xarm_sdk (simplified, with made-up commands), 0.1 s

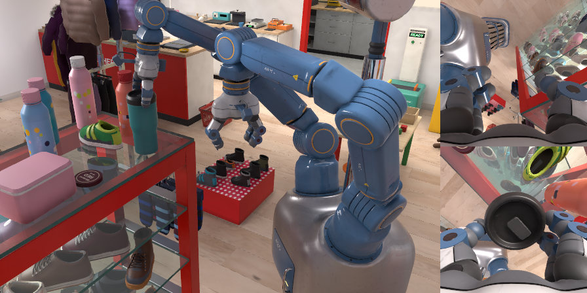R 547 -181 1653, 16 -1 -99, 4 -100 2, 69, tips 0 -46 115, 19 48 117, -17 43 117. L 349 68 1616, 0 0 -100, 99 13 0, 58, tips 0 41 115, 15 -40 117, -16 -39 118. Camera 556 914 2033, -18 -88 -45, -98 20 0
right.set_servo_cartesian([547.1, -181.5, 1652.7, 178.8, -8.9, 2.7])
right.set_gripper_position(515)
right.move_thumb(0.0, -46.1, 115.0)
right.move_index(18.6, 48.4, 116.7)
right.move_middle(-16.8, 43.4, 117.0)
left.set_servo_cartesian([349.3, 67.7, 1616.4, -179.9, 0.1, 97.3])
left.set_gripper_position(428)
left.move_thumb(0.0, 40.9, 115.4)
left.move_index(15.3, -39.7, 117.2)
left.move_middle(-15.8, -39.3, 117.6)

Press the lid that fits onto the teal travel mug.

right.set_servo_cartesian([548.0, -182.5, 1655.3, 178.5, -8.8, 2.7])
right.set_gripper_position(404)
right.move_thumb(0.0, -30.1, 113.0)
right.move_index(15.6, 31.4, 115.7)
right.move_middle(-14.8, 32.4, 116.0)
left.set_servo_cartesian([350.1, 67.3, 1616.1, -179.9, 0.1, 97.3])
left.set_gripper_position(427)
left.move_thumb(0.0, 41.4, 115.3)
left.move_index(14.9, -40.2, 117.1)
left.move_middle(-15.9, -39.6, 117.5)
